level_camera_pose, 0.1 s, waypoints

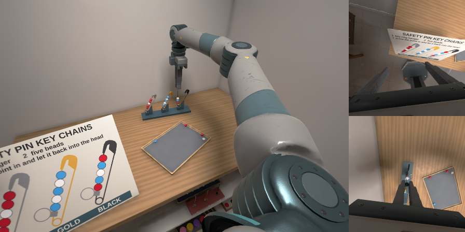R 21 406 810, 0 100 0, 28 0 -96, 14. L -404 231 151, 0 100 0, 67 0 74, 128. Base. Head -48 37. Camera 1402, 0 60 80, 100 0 0
R505602453500600500528500404014 L399558288500600500567500574128 B500500500 E500500

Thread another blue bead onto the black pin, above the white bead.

R505606453500600500528500404012
